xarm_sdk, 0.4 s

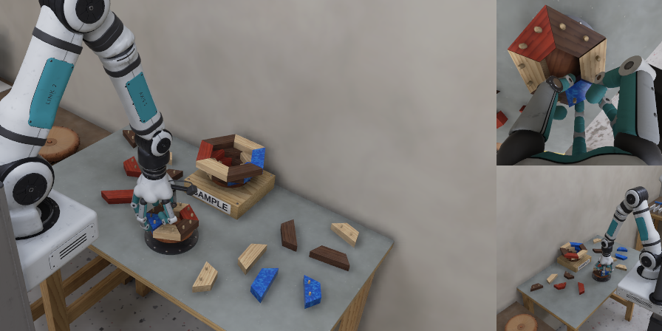R 393 -71 76, 0 0 -100, -84 55 0, 41, tips 0 -24 152, 26 -8 108, 18 25 150, -18 25 151, -25 -9 108. Base. Camera -464 -790 1048, 72 39 -58, 52 -85 8
arm.set_servo_cartesian([393.0, -70.8, 75.9, -179.9, 0.0, -123.3])
arm.set_gripper_position(219)
arm.move_thumb(0.0, -24.0, 152.3)
arm.move_index(25.7, -8.1, 108.2)
arm.move_middle(17.7, 24.9, 149.7)
arm.move_ring(-17.6, 25.0, 150.7)
arm.move_little(-25.3, -8.6, 108.3)
base.move(0.0, 0.0, 0.0)

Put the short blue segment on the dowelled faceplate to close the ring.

arm.set_servo_cartesian([392.8, -71.3, 70.3, -179.9, 0.0, -123.3])
arm.set_gripper_position(140)
arm.move_thumb(0.0, -20.2, 151.1)
arm.move_index(25.8, -8.1, 108.1)
arm.move_middle(16.7, 22.5, 149.1)
arm.move_ring(-16.6, 22.1, 149.9)
arm.move_little(-25.8, -8.7, 108.5)
base.move(-0.1, -0.1, 0.0)
